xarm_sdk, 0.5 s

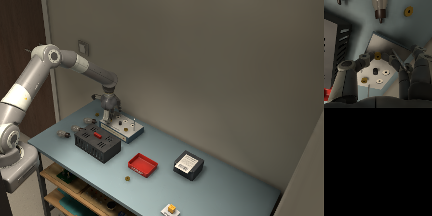R 718 -115 77, 7 1 -100, 99 13 7, 17, tips 0 -22 175, 30 96 176, 0 19 177, -30 96 176. Base. Camera -629 -861 1272, 77 25 -58, 37 -93 9
arm.set_servo_cartesian([718.1, -114.7, 77.0, 176.1, 0.1, 97.8])
arm.set_gripper_position(97)
arm.move_thumb(0.0, -21.9, 175.3)
arm.move_index(30.3, 95.5, 175.8)
arm.move_middle(0.0, 18.8, 176.7)
arm.move_ring(-30.3, 95.9, 175.5)
base.move(0.0, 0.0, 0.0)

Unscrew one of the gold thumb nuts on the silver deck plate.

arm.set_servo_cartesian([718.8, -115.1, 77.2, 176.2, 0.1, 67.1])
arm.set_gripper_position(137)
arm.move_thumb(0.0, -26.5, 175.6)
arm.move_index(30.3, 95.3, 175.9)
arm.move_middle(0.0, 22.5, 177.1)
arm.move_ring(-30.3, 96.2, 176.0)
